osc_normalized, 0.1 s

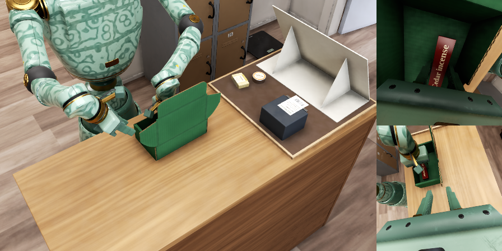R 622 -173 207, 1 59 -81, 100 0 1, 33. L 539 13 21, 0 0 -100, -100 -3 0, 40. Base. Camera 1380 -480 1052, -57 39 -72, 57 82 0

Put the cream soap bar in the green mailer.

[0.000, 0.000, 0.000, 0.000, 0.000, 0.000, 0.39, 0.002, 0.008, 0.070, 0.000, 0.000, 0.000, 0.28, 0.000, 0.000, 0.000]
